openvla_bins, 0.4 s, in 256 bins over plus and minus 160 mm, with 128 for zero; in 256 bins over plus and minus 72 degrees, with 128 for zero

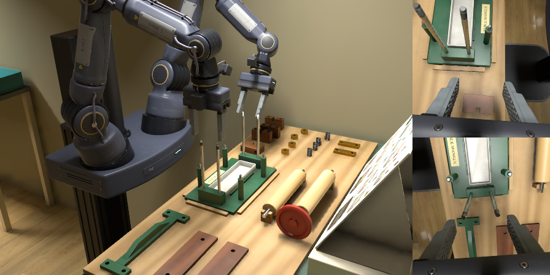R 5 -12 1129, 5 91 41, 84 19 -50, 68. L 137 -82 1423, -27 96 -3, -82 -21 53, 59. Base. Camera 691, -5 -91 -42

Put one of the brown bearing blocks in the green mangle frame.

128 128 128 128 128 128 158 141 172 169 122 129 132 201 128 128 128
